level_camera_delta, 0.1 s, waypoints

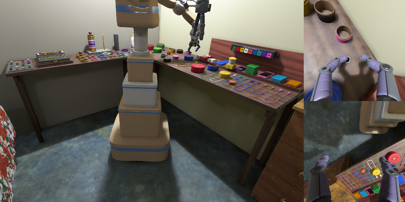R 229 108 875, 0 100 0, 0 0 100, 126, tips 0 -74 146, 0 74 147. L 412 351 1633, 19 77 61, 95 -29 6, 34, tips 0 26 146, 0 -25 147. Base. Camera 1142, 1 49 87, 100 -3 0

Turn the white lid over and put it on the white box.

R501499501500500500500i500500500 L490508498520528514499t500500500i500500500 B500500499
